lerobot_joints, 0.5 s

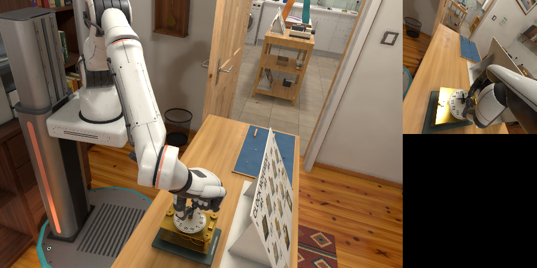R joints 55 41 84 15 86 -150, 491 -381 931, 2 2 -100, 61 79 3, 0, tips 24 51 155, 26 78 156, 9 64 89, -14 60 80, -31 60 72. Torso joints 564. Base. Camera 521 -917 1537, -5 84 -54, 99 13 10
{"j1.pos": 54.5, "j2.pos": 41.1, "j3.pos": 84.3, "j4.pos": 14.5, "j5.pos": 85.6, "j6.pos": -150.0, "grip.pos": 0, "thumb_x.pos": 24.3, "thumb_y.pos": 51.4, "thumb_z.pos": 154.7, "index_x.pos": 26.3, "index_y.pos": 78.0, "index_z.pos": 156.4, "middle_x.pos": 9.4, "middle_y.pos": 64.1, "middle_z.pos": 89.0, "ring_x.pos": -14.1, "ring_y.pos": 60.4, "ring_z.pos": 79.6, "little_x.pos": -31.2, "little_y.pos": 59.8, "little_z.pos": 71.9, "t1.pos": 563.6, "forward.pos": 0.0, "left.pos": 0.0, "turn_left.pos": 0.0}

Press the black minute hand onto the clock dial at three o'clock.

{"j1.pos": 54.6, "j2.pos": 41.2, "j3.pos": 85.2, "j4.pos": 15.7, "j5.pos": 84.5, "j6.pos": -150.0, "grip.pos": 0, "thumb_x.pos": 25.3, "thumb_y.pos": 57.2, "thumb_z.pos": 152.1, "index_x.pos": 27.4, "index_y.pos": 73.9, "index_z.pos": 153.7, "middle_x.pos": 9.4, "middle_y.pos": 64.2, "middle_z.pos": 88.9, "ring_x.pos": -14.3, "ring_y.pos": 60.7, "ring_z.pos": 79.4, "little_x.pos": -30.6, "little_y.pos": 59.8, "little_z.pos": 71.8, "t1.pos": 563.6, "forward.pos": 0.0, "left.pos": 0.0, "turn_left.pos": 0.0}
